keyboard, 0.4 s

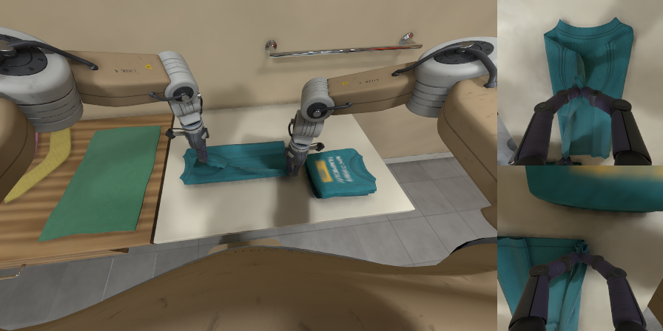R 156 543 323, 1 100 -1, 13 -1 -99, 0, tips 0 -9 144, 0 7 144. L -160 493 351, 0 100 -1, -12 1 99, 0, tips 0 10 144, 0 -6 144. Base. Head -7 57. Camera 1376, 0 84 53, 100 0 0

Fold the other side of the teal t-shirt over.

R> a1 f2 w2 L> a1 f13 w11
